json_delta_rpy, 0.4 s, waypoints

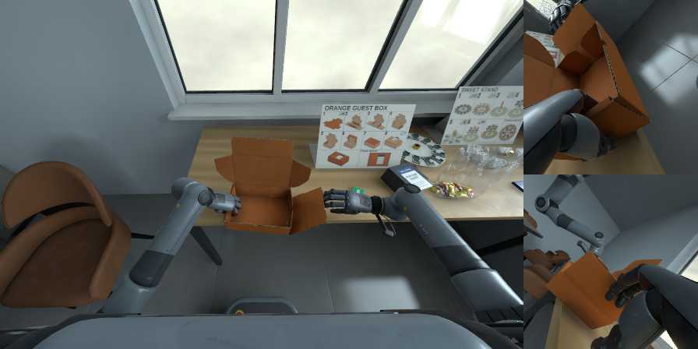R 453 -263 852, 26 70 -67, 3 69 73, 55, tips 17 11 124, 27 82 125, 6 83 125, -16 83 121. L 460 135 802, 17 9 -98, -13 99 7, 4, tips 14 -51 121, 26 -69 124, 6 -74 124, -15 -79 121. Base. Head -1 50. Camera 124 -2 1441, 64 -1 -77, -1 -100 0

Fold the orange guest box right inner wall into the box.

{"right": {"position": {"x": 9.7, "y": 80.8, "z": 38.2}, "rotation": {"roll": 0.7, "pitch": -0.1, "yaw": 4.1}, "thumb": {"thumb_x": 0.3, "thumb_y": -0.5, "thumb_z": 0.2}, "index": {"index_x": -0.1, "index_y": -0.3, "index_z": 0.0}, "middle": {"middle_x": 0.0, "middle_y": -0.5, "middle_z": 0.1}, "ring": {"ring_x": 0.2, "ring_y": 0.2, "ring_z": 0.0}}, "left": {"position": {"x": -1.0, "y": 3.1, "z": -9.1}, "rotation": {"roll": 0.8, "pitch": 0.8, "yaw": -0.3}, "grip": 0.00, "thumb": {"thumb_x": 5.7, "thumb_y": -21.0, "thumb_z": -11.1}, "index": {"index_x": -0.9, "index_y": 14.9, "index_z": -3.9}, "middle": {"middle_x": 0.0, "middle_y": 6.9, "middle_z": -1.5}, "ring": {"ring_x": -0.2, "ring_y": 2.9, "ring_z": -0.7}}}
